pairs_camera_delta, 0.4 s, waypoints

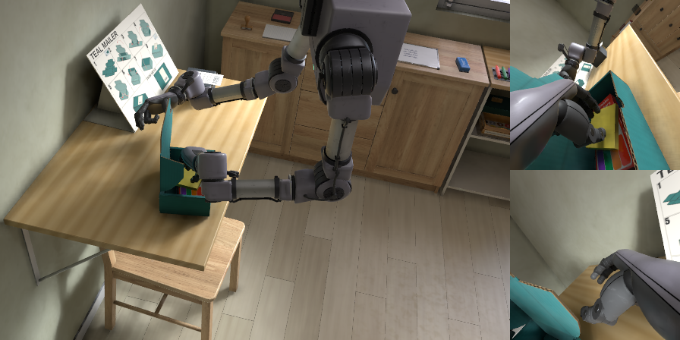R -319 -137 1683, -4 89 -45, -97 -14 -19, 52, tips 15 13 124, 23 80 125, 5 80 125, -11 40 66, -27 38 59. L -187 11 1615, -37 56 74, 16 83 -54, 28, tips 15 -27 124, 23 -70 125, 5 -70 125, -11 -41 66, -27 -38 59. Base. Camera 2133, 10 -75 -66

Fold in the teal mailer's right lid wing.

R: position x=+14 y=+2 z=+0 thumb thumb_x=+0 thumb_y=+0 thumb_z=+0 index index_x=+0 index_y=+0 index_z=+0 ring ring_x=+0 ring_y=+1 ring_z=+0 little little_x=+0 little_y=+0 little_z=-1 | L: position x=+2 y=+6 z=+5 rotation rx=+0.3 ry=+0.4 rz=-0.3 grip=+16 thumb thumb_x=+3 thumb_y=+16 thumb_z=+2 index index_x=+0 index_y=+0 index_z=+0 middle middle_x=+0 middle_y=+0 middle_z=-1 ring ring_x=+0 ring_y=+0 ring_z=-1 little little_x=+0 little_y=+0 little_z=+0
